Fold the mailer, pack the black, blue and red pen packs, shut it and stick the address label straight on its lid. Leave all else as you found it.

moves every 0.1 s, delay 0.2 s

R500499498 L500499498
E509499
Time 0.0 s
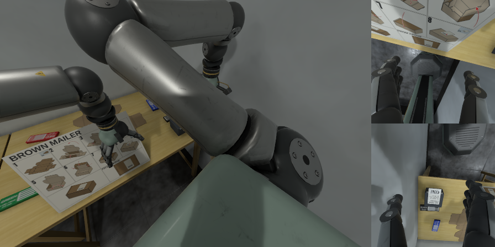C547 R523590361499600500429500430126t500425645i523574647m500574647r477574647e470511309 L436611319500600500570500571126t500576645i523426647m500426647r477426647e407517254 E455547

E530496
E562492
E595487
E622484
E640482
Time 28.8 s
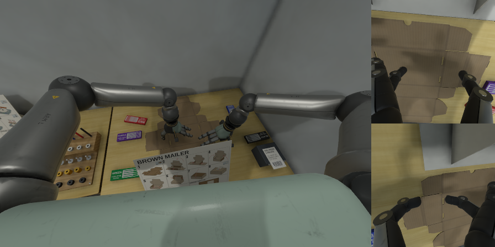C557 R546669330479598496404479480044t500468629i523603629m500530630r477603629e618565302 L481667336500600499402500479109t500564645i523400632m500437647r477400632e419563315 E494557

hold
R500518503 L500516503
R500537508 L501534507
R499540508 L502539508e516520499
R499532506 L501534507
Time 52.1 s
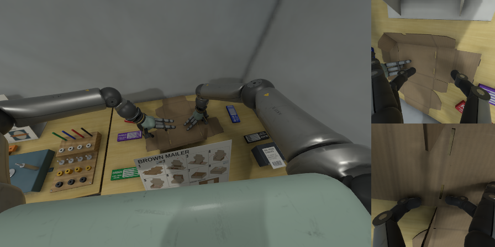C557 R526690377502600502410502456044t500468628i523603629m500530628r477603629e559574327 L461654335542591504412542476069t500545645i523398630m500459647r477401633e377561291 E494557

R500511497m500501505 L508505477501501490500t500497497m500504493e487507481
L509507477501501491500t500496495m500504494
Rt500500503 L510509477501501491500t500495493m500504493
Ri500499500m500502506r500499500 L510510478501500491500t500496493i500496496m500503494
Ri500499500r500499500 L510516481502499491500t500496493m500504493
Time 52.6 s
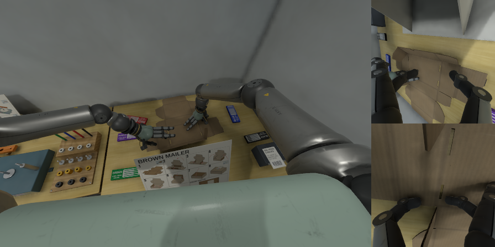C557 R526690377502600502410502456043t500468628i523603629m500529628r477603629e559574327 L464656323558581504421558478061t500542642i523402633m500463639r477400632e369565280 E494557

Ri500498501r500498501 L511527487505498491500t500497495m500503495
Ri500497502m500503506r500497502 L511539494507496492500t500498496m500504497
Ri500497502r500497502 L511547501508494493500t500498496
Rt500501502i500502497m500505505r500502496 L509541504507494495500t500498496e510528498
R502513498i500503496m500506505r500503495 L505522503504496498500t500497498
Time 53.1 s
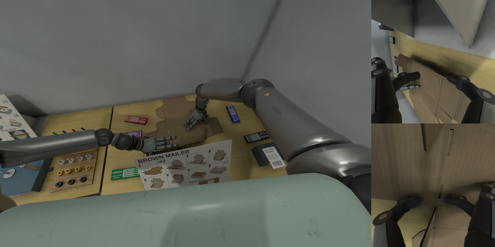C557 R525689377501600502410502456043t500468629i523600631m500528630r477600631e559574328 L470670316570570513432571481049t500536632i523402633m500469631r477400632e367576272 E494557

Ri500503495r500503495 Lt500499502i500496497m500504499
Rt500501502i500502496m500506505r500503495 Lt500496501i500499499m500509497r500501500
Ri500503495m500506506r500503495 Lt500499499i500496496m500499500r500497497
Ri500504494m500507506r500504494 Lt500499499
Ri500500498r500500497 Lt500500499r500493494
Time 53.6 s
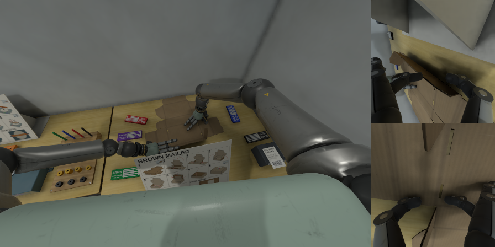C557 R526689377502600502410502456043t500468629i523601630m500529630r477601630e559574328 L472679317571567520435574482039t500532630i523401632m500475629r477402633e370583272 E494557

Ri500501497r500501496 L502500502r500496496
Ri500502496m500507506r500502496 L502501503r500496496
Ri500503495r500503495 Lr500499499
Ri500504494m500508507r500504494 L501500501
Ri500505493r500505493
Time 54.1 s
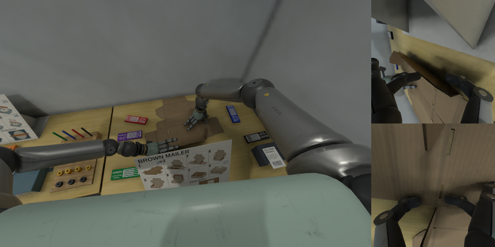C557 R526689377502600502410503456043t500469629i523602630m500529630r477602630e559574328 L472679317571567520435574482044t500532629i523398629m500470630r477398630e370584272 E494557

Ri500505492m500508507r500506492
Rt500499502i500506491r500506491 L499494508
Ri500507490m500509507r500506492 L496486519
Ri500501499r500500499 L497482526
Ri500498502r500498502 L503483528500500500500
Ri500497503m500510508r500498502 L512485528
